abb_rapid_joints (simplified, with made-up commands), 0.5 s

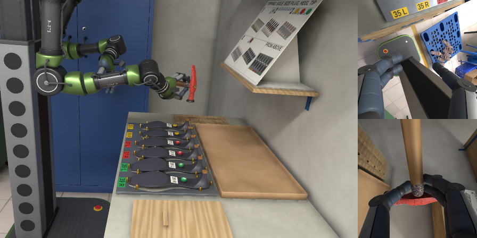R joints -2 -12 115 33 -67 -49, 542 -54 1023, 69 72 -1, -4 5 100, 18, tips 0 -18 144, 12 17 146, -12 17 146. L joints -15 -35 138 65 -99 90, 196 27 962, -3 -42 -91, -43 -81 39, 58, tips 0 39 146, 12 -37 147, -12 -37 147. Torso joints 684. Base. Camera 369 -1323 1321, 12 94 -33, 99 -9 9
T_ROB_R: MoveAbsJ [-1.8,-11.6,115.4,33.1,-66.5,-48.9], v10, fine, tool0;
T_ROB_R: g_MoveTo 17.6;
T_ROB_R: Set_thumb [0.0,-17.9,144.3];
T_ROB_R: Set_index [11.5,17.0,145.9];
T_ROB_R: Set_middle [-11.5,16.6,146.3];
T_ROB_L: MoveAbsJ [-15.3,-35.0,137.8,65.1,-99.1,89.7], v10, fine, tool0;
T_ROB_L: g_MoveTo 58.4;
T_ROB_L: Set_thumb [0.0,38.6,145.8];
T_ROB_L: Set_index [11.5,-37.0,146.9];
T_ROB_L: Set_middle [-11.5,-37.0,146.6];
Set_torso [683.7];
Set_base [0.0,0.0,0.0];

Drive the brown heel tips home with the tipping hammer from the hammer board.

T_ROB_R: MoveAbsJ [20.4,-3.8,114.1,31.0,-91.4,-69.7], v300, fine, tool0;
T_ROB_R: g_MoveTo 2.9;
T_ROB_R: Set_thumb [0.0,6.0,133.3];
T_ROB_R: Set_index [11.5,-2.7,137.8];
T_ROB_R: Set_middle [-11.5,-5.3,136.6];
T_ROB_L: g_MoveTo 58.3;
T_ROB_L: Set_thumb [0.0,38.5,145.8];
T_ROB_L: Set_index [11.5,-37.5,146.9];
T_ROB_L: Set_middle [-11.5,-36.5,146.5];
